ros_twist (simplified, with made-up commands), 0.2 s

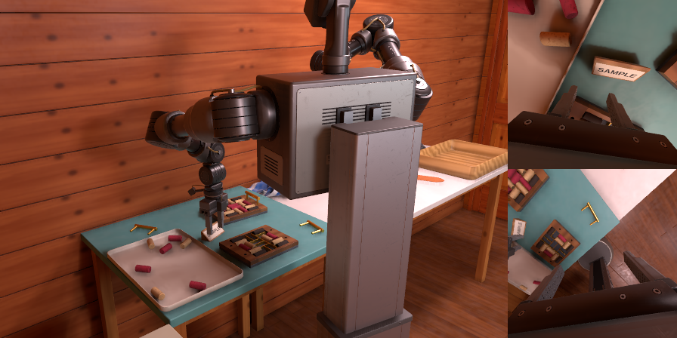R 380 -181 352, 0 0 -100, -27 -96 0, 110. L 524 161 62, 0 0 -100, 53 -85 0, 55. Base. Camera -851 641 766, 86 -40 -32, -43 -90 -1

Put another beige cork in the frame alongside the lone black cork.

right_twist: {linear: {x: 0.000, y: 0.000, z: 0.000}, angular: {x: 0.00, y: 0.00, z: 0.00}}
right_gripper: {position: 0.110}
left_twist: {linear: {x: 0.045, y: 0.237, z: -0.002}, angular: {x: -0.01, y: 0.00, z: 0.54}}
left_gripper: {position: 0.055}
cmd_vel: {linear: {x: 0.000, y: 0.000}, angular: {z: 0.00}}
